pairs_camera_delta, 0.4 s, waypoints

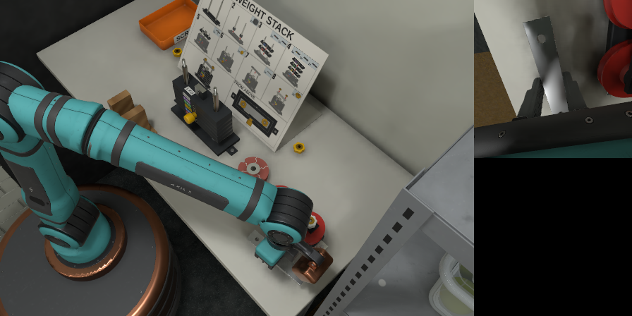R 90 221 987, 0 52 85, 68 -63 38, 30. Camera 1001, 0 -52 -85

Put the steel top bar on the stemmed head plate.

position x=-25 y=-86 z=-32 rotation rx=-0.2 ry=-15.5 rz=-25.8 grip=-15
